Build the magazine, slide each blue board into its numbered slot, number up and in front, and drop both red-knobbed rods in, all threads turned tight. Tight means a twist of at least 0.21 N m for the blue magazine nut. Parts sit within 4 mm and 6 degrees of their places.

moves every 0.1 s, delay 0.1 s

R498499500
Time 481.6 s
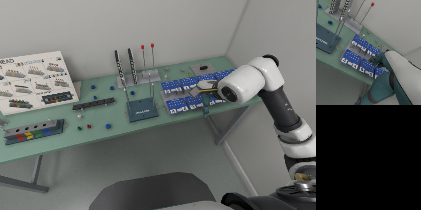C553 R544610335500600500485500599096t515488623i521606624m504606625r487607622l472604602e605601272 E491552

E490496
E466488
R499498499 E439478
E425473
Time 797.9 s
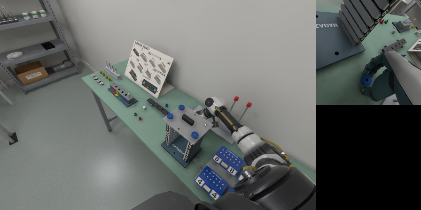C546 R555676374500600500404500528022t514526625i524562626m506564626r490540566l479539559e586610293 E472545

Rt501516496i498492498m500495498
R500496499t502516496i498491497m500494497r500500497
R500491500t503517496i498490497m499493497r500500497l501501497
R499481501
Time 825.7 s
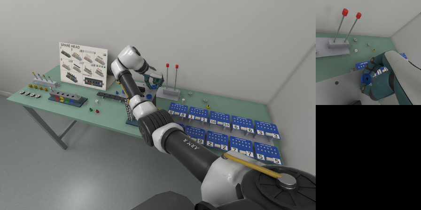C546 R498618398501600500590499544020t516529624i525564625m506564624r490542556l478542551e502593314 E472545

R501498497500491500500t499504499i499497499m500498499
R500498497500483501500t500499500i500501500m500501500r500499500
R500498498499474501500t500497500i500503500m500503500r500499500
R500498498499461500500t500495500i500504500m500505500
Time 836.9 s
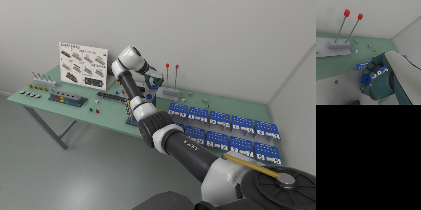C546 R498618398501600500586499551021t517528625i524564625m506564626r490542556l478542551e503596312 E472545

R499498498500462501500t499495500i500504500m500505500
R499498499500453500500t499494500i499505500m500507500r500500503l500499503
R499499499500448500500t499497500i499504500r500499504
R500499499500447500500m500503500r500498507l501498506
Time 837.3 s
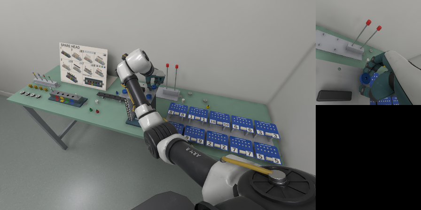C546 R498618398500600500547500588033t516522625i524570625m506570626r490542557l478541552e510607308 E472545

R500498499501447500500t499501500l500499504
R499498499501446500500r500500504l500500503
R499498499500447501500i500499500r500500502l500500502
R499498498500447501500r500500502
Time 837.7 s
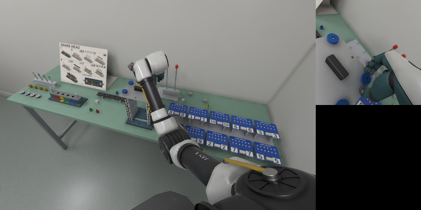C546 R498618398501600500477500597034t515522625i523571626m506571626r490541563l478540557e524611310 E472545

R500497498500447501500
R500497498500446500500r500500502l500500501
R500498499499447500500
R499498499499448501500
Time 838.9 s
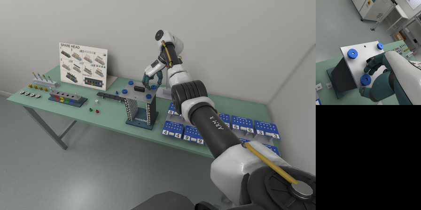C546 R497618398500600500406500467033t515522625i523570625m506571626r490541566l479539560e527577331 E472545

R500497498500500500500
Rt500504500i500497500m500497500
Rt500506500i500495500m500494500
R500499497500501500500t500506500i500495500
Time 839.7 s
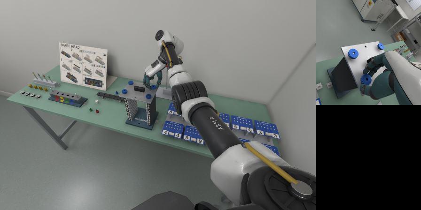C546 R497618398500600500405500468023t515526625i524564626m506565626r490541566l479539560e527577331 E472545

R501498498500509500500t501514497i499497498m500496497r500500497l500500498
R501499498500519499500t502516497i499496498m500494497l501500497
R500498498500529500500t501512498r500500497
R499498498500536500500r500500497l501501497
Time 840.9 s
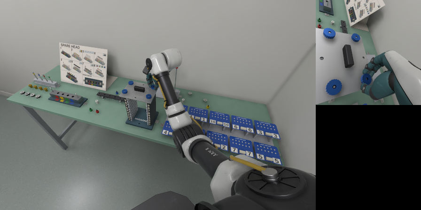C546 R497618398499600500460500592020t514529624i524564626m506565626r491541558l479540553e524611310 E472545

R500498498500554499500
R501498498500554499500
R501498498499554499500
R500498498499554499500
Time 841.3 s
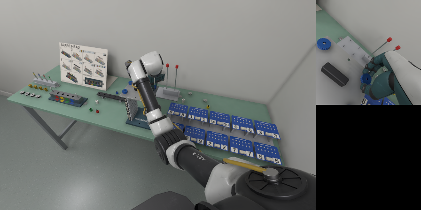C546 R498618398499600500533500595020t515529624i525564626m506565625r490542556l478541552e510607308 E472545

R500498498499552499500
R500498498500545499500
R501498498500535499500
R501498497500520499500
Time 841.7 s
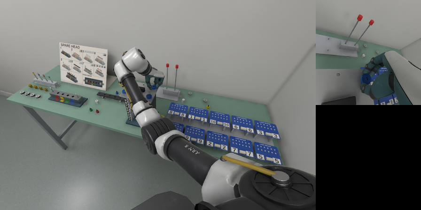C546 R498618398500600501584500555020t516529624i525564626m506564625r490542556l478541552e503596313 E472545

R501498497499508500500
hold
R501498497499500500500
hold
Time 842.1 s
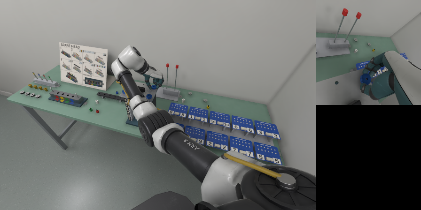C546 R498618398500600501590500544020t516529624i525564626m506564625r490542556l478541552e502594314 E472545

R500498498500497500500t500508498i499496499m500497499
R500498498500494500500t499500500i500499500m500501500
R500498498499487500500t500498500i500502500m500503500
R500498498499479500500t500496500i500504500m500504500
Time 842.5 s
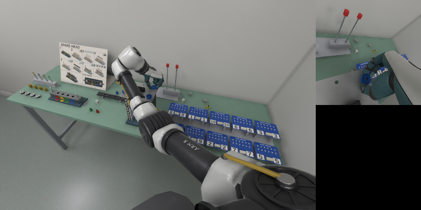C546 R498618398500600501587499549023t516527625i525565626m506565626r490542556l478541552e503596313 E472545

R500499498500468500500t500495500i499507500m500506500r500499502l500499502
R500499498500457500500t499496500r500497503l500499504
R500499499500450500500t499498500i499503500r500499506l500499503
R500497499500448500500l501498503
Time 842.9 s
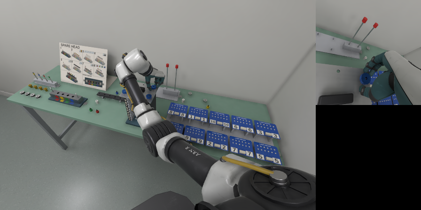C546 R498618398500600500555500584033t516523625i524572626m506570625r490540559l478540554e509606308 E472545

R499498499500447500500r500500503l501498503
R499498499501447500500r500500502
R500498498500447501500r500500502
R500498498500447501500r500500502l500500501
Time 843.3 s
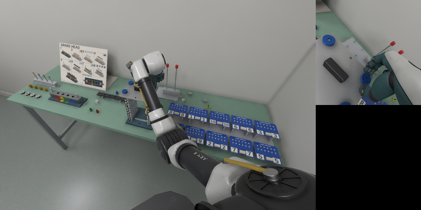C546 R498618398500600500486500599034t515522625i524572626m506571625r490540563l479538557e522611310 E472545

R500498498500447500500r500500502l500501501
R499498499500447500500r500500502
R499497499500447501500l501501501
R500498499499448501500
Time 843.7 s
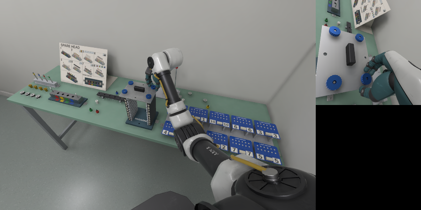C546 R497618398501600500423500564034t515522625i524572626m506571625r490540565l478539558e534605317 E472545

R500498498499449501500
R500498498500453501500l500500501
R500497498500457500500
R500498499500464500500
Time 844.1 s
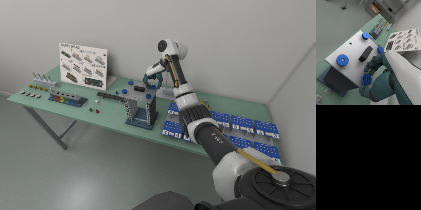C546 R497618398500600500400500502034t515522625i524572626m506571625r490540566l479539559e532590327 E472545

R499497498500470500500
R500498497500481500500
hold
R500498497
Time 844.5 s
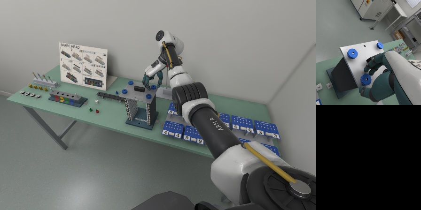C546 R498618398500600499406499467034t515522625i524572626m506571625r490540566l479539560e527576331 E472545

hold
hold
Rt500506500i500493500m500495500
hold
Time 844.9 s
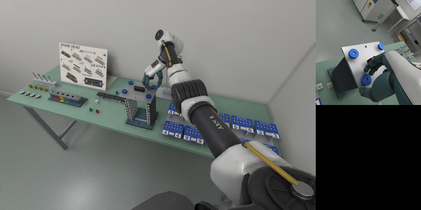C546 R497618398500600499406500467034t515522625i524571626m506571625r490540566l479539560e526576331 E472545

R499499498501501500500t500506500i500493500m500495500
R500498498501502500500t500505500i500493500m500495500
Rt500500499i500498500m500495500
R500498498500503500500t500502499i500497499m500499499
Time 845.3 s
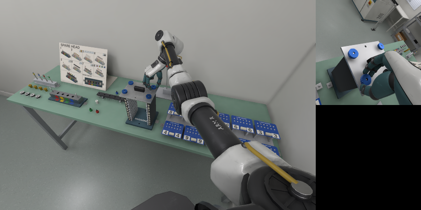C546 R497618398500600500405500468023t515527625i524564627m506565626r490540566l479539560e527578331 E472545

R500499498500511500500t500507498i499494498m500497498r500500499l500500499
R500499498500521500500t501513497i499492498m500496498r500500497l501500497
R500498497500531500500t501513497
R500498498500537500500t502514497i499492498m500494498r500500497
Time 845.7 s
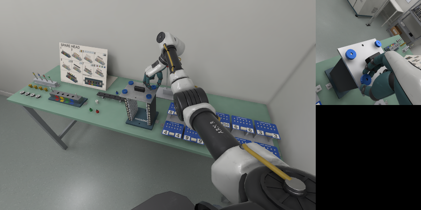C546 R498618398500600500401500487021t514528624i524563626m506564625r490540564l479539558e532589327 E472545

R500498498500541500500t503515496i498491497m500493497r500500497l501500497
R500498498500547500500t504515496
R499498498500551500500r500500497
R499498498500553500500r500500497l500500498
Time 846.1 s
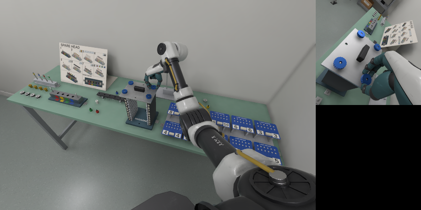C546 R497618398500600500411500545020t514529624i524563626m506565625r490540561l479539555e535605318 E472545

R500498498500553500500
R500498498500553500500
R500498498500553499500i498490497r500501498l500501498
R500498498500553499500
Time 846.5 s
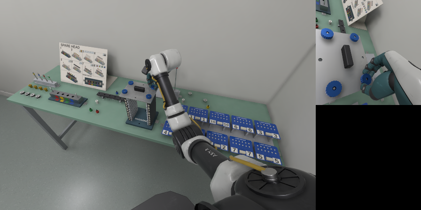C546 R498618398499600500463500593020t515529624i524564626m506565625r490540559l479539553e524611310 E472545

R500498498499553499500
R500498498499553499500
R500498498499553499500t502514496r499501499l500501499
R500498498499553498500
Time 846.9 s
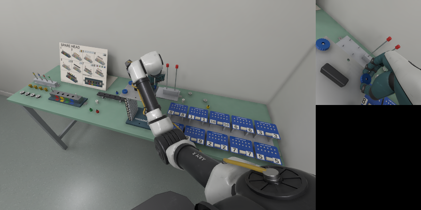C546 R498618398499600500534500594020t516529624i524564626m506564625r490540557l479540551e510607308 E472545

R500498498499550498500
R500498497500542499500i498489497m500494498r500502499l500501500
R500497497500529499500
R500497497500515500500
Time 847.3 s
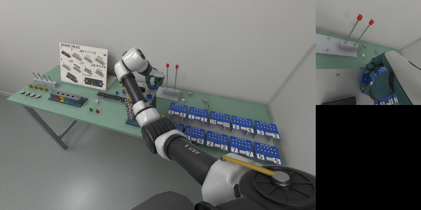C546 R498618398500600500583500556020t517529624i524564626m506564625r490542556l478542551e503596313 E472545

hold
hold
R500498498500495500500t500513497i499491497m500495498
R500498498500490500500t500505499i499496499m500498499
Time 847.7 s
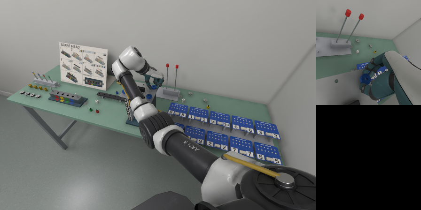C546 R498618398500600500587500549020t517528624i524564626m506564625r490543556l478542551e503595313 E472545

R500498498500481500500t500499500i500501500m500501500
R499498498499471500500t500498500i500503500m500503500
R499498498499457500500t499496500i500505500m500505500
R499498498500447500500t498494499i499508499m500507500r500499504l500499503
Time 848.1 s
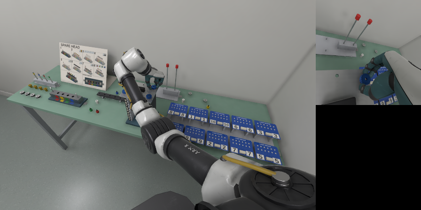C546 R498618398500600500569500573025t518526625i524567626m506566625r490543556l478542551e506603310 E472545

R500498499501441500500t498497500i499506499
R499498499501441501500i500502500m500502501r500498507l501498506
R499498499500441501500i500499500l501499503
R499498499500440500500m500499500r500500504
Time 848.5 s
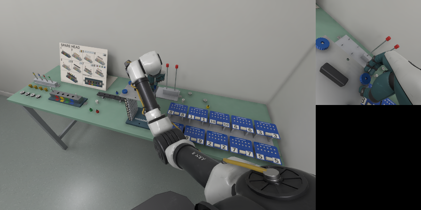C546 R498618398500600500497500600035t516522625i524572626m506571625r490541561l478540555e520611309 E472545

R499498499500441500500r500500502l500500502
R499498498500441501500r500500502
R499497498500441501500
R500497498500441501500r500500502l500500501
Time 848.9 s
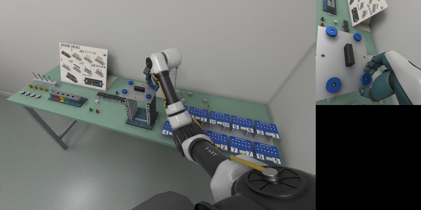C546 R497619398501600500425501567033t516523625i524571626m506570625r490541565l478540558e534606317 E472545

R500497499500447501500
R499497499499454501500
R499497498499460501500l501499501
R499497498500466501500
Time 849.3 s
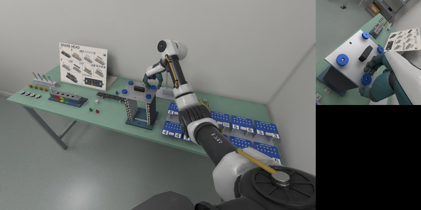C546 R497618398500600500400500503033t516523625i524571626m506570625r490541566l478540558e532590327 E472545

R500498498501471500500
R500498498501480500500
R500497497500489500500
R500498497
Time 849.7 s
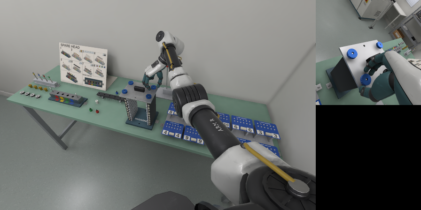C546 R497618398499600500405499468033t516523625i524571626m506570625r490541566l479539559e527576331 E472545

hold
hold
Rt499506500i500494500m500495500
R499498498500502500500
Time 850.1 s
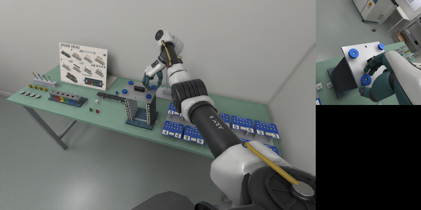C546 R497618398500600500406499466031t515523625i524570626m506570625r490541566l479539559e526575331 E472545

Rt500506500i500494500
R500498497t500501500i500494500m500495500
R500498497501501500500i500494499m500495500
R500499497500503500500t500503499i500498499m500499500
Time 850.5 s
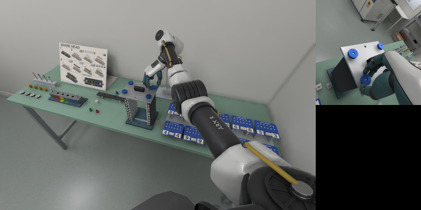C546 R497618398499600500405499468023t515526625i524564626m506564626r490541566l479539559e527577331 E472545

R500499498500512499500t501510498i499498499m500499499r500500499l500500499
R501499498500520500500t502516496i499496499m500497498r500500497l500500497
R500498497500530500500t502517495i499493498m500494497l501500497
R500498498500538500500t502515496r500500497
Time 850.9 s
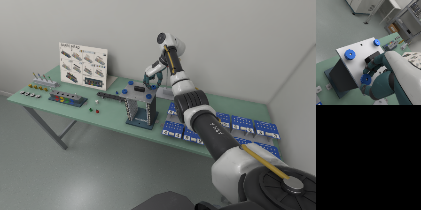C546 R498618398500600500400500492021t514529624i524564626m506566625r490541564l479539557e532589327 E472545

R499498498500544500500t502510498i499494498r500500497l501501498
R499498498500550500500l500500498
R499498498500555500500r500500497l500500498
R499498498500558500500t503512497i498493498r500500497l500500498
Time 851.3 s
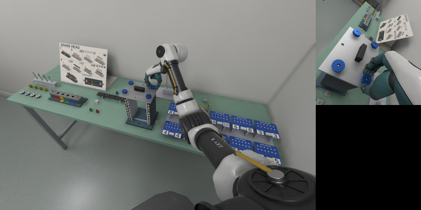C546 R497618398500600500417500555021t514529624i524564625m507566625r490540561l479539555e535605318 E472545

R499498498500559500500t503513496m499492497l500501498
R500498498500559500500t503514496i498492498r500501497l500501498
R500498498500558499500
R500498498500558499500l500501499
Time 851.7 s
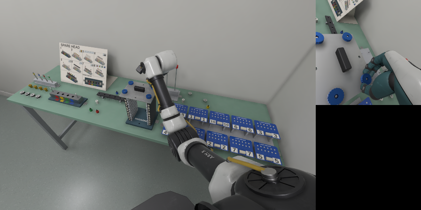C546 R498618398499600500482500598021t515530624i524565626m506565625r490541558l479540552e521612309 E472545

R500498499499559499500i499490497r499501498l500501499
R500498498499559499500
R500498498499557498500
R500498498500548498500t500509498i498493498m500495498r500501499
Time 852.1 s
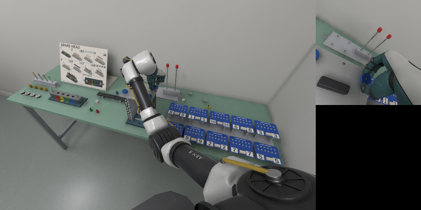C546 R498618398499600500558501582020t516529624i525564625m506565625r490542556l478541551e507604309 E472545

R500498498500537499500t501511497i498492498m500494498l500501500
R501498498500522500500t501510497i498493498m500495498
Rt501512497i498492498m500494498
Rt501514496
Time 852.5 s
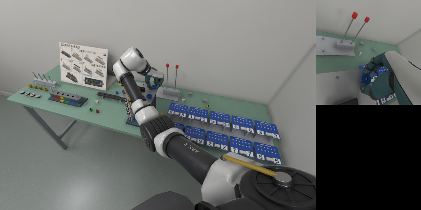C546 R498618398500600500583500556021t516528624i524564625m506564625r490543556l478542551e504597312 E472545

R500498497t501515496i498491498m500494498
hold
R500498497500498500500t500508498i499495499m500497499
R500498498500494500500t500501500i500499500m500499500
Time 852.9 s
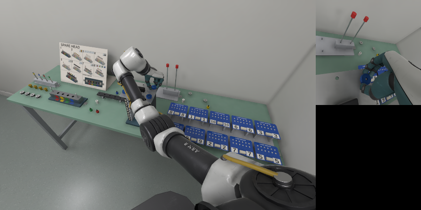C546 R498618398500600501582500557021t516528624i524564626m506564625r490543556l478542551e504597312 E472545

R500499498500488500500t500498500i500502500m500502500
R500499498500479500500t500496500i500504500m500504500
R500499498500469500500t499495499i500507499m500506499r500499502l500499501
R499499499500457500500t499496500i499506499m500505500r500499504l501498503
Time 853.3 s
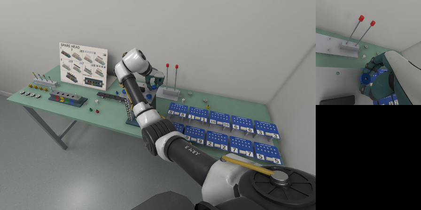C546 R498619398500600500565500576029t516525624i525568626m506568625r490543556l478542551e506603310 E472545

R499498499500450500500t499498500i499503499l501498506
R500498499500447500500r500499506l500499503
R500498499500447500500i500499500
R500498498500446500500r500500503l500500502
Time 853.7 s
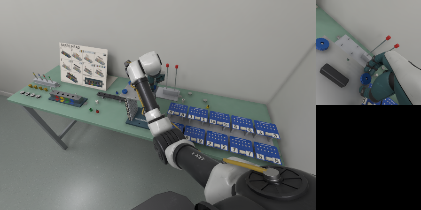C546 R498619398500600500500500600034t515522624i524571625m506571625r490541563l478540555e517611308 E472545

R499497498501446501500r500500502
R499498498500446501500r500500502
R499498498500450501500l500500502
R500497499500459501500
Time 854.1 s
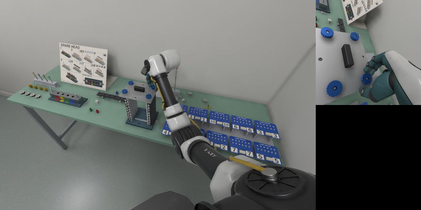C546 R497619398500600500434500575033t515522624i524571625m506571625r490541565l478540558e531609314 E472545

R500497499500471501500r500499501l501500501
hold
R499498498500495500500l501499501
R499498498
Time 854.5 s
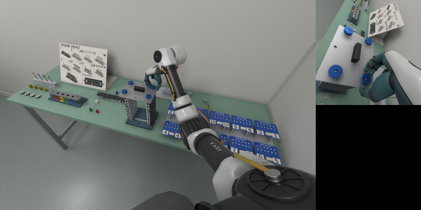C546 R497618398500600500417500555033t515522624i524571625m506571625r490540566l479540559e535605317 E472545

R499498498500500500500
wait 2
R500499499
hold
R499499499
R499498499
hold
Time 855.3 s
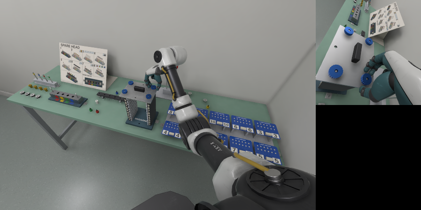C546 R497619398500600500417500555033t515522624i524571625m506571625r490540566l479539560e535605317 E472545

hold
Rt500505500i500496500m500496500
R500498499500501500500
Rt500505500i500496500m500496500
R500498499500501500500t500505500i500496500m500496500
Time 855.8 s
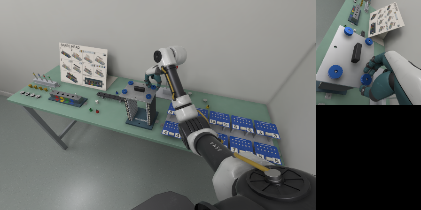C546 R497619398500600500417500556026t515526624i524567625m506567625r490540566l479539560e535605318 E472545

R499498498500501500500t500502500i500496500m500496500
Rt500499500i500496500m500496500
R499498498500501500500t500508498i499497499m500497499
R500498499500502500500t502523492i498491497m500492496r500500498l500500498
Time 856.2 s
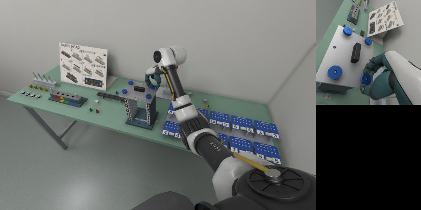C546 R497619398500600500418500557023t515526625i524565626m506565625r490540566l479539560e534605317 E472545

R500498498500508500500t504536485i498485494m499486493r500500497
R500498498500514500500t505537483i498483494m499484492l501500497
R499498499500522500500m499483493r500500497l501501497
R499498499500528500500m500483492r500500497
